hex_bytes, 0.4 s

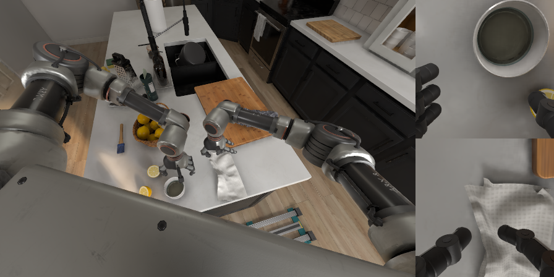R 28 644 344, 0 100 0, 96 0 27, 26, tips 0 -23 145, 23 102 129, 0 21 147, -23 100 132. L -130 628 252, -8 100 -2, -96 -9 -26, 90, tips 0 54 145, 23 -54 146, 0 -54 147, -23 -54 147. Base. Head 15 56. Camera 722, 0 83 56, 100 0 0

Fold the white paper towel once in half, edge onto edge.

67A8E98AE7E57F981CBBE8007F380080080080080080D80080080080080080080080080080047F800800800800800800800800800800800800800800800800800
